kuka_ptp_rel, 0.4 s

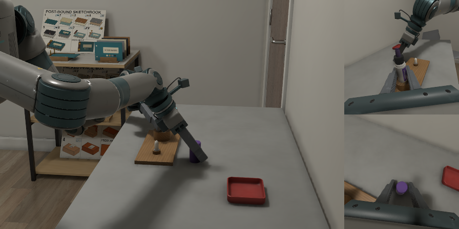R joints 79 38 -92 107 -133 66 65, 714 -136 805, 56 14 -81, 24 -97 0, 51. L joints 19 15 -20 120 53 -65 158, 605 -6 844, 49 -80 -34, -86 -52 0, 30. Torso joints 608. Base. Camera 678 -1363 1312, -3 95 -31, 100 4 0

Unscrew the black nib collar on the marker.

R: PTP_REL {A1 2.72, A2 0.40, A3 1.58, A4 1.34, A5 3.40, A6 2.42, A7 -0.98}
L: GRIP(0.0)
